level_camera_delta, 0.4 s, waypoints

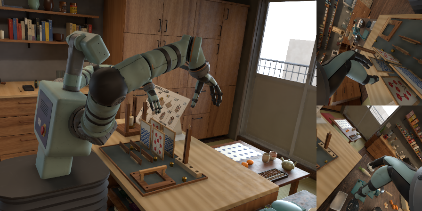R 174 228 894, 0 100 0, 85 0 53, 81, tips 13 -10 103, 18 89 104, 3 89 105. L 19 433 1453, 20 97 16, -53 -3 85, 32, tips 13 -17 105, 18 -61 106, 4 -61 105. Base. Camera 664, 2 27 96, 100 -8 0

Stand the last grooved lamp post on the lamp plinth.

R500500499500500500500 L604457383496500501499t500500500i500499500m500500500 B500500500
